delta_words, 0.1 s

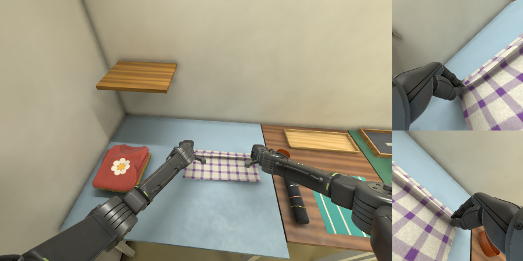R 266 678 481, 2 98 21, 7 -21 97, 0, tips 12 32 106, 18 42 105, 3 40 106, -10 38 102, -24 40 92. L -28 678 507, 2 98 21, -7 21 -97, 0, tips 13 -35 104, 18 -42 106, 4 -40 105, -11 -38 102, -23 -40 92. Base. Camera 706, 0 72 69, 100 0 0

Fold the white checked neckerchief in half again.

R right 1 up 7 near 3 tipaway 7t503522491i499487494m500495497r500500500l500500500 L up 7 near 2 tipaway 6t507462474i496525486m500512493l500500500 B500500500
